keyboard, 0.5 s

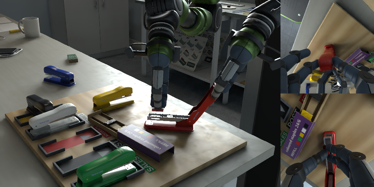R 41 331 706, -3 99 -17, 14 17 98, 0, tips 0 -7 146, 12 6 147, -12 6 147. L 175 290 679, -39 91 12, -43 -6 -90, 29, tips 0 17 145, 12 -41 147, -12 -19 149. Camera 1160, 0 40 92, 100 1 0

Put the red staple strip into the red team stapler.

R> f2 s1 L> x15
